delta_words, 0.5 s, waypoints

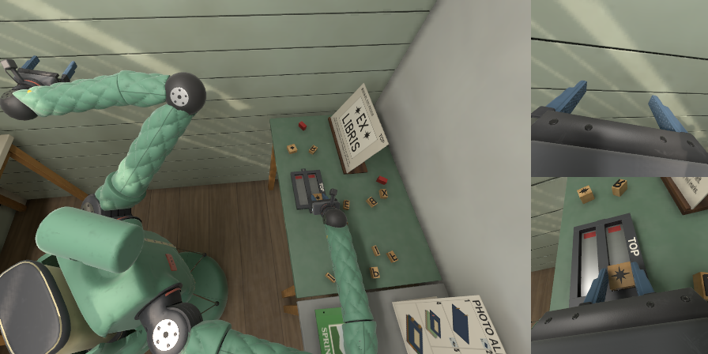R 284 1045 444, -8 67 74, 99 -1 11, 41. L -702 601 740, 3 7 100, 99 10 -4, 110. Base. Camera 1947, 3 89 46, 100 -4 0

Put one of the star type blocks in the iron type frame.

R down 3 near 1 tipleft 1 close 10 L left 1 tipaway 0 B500500500
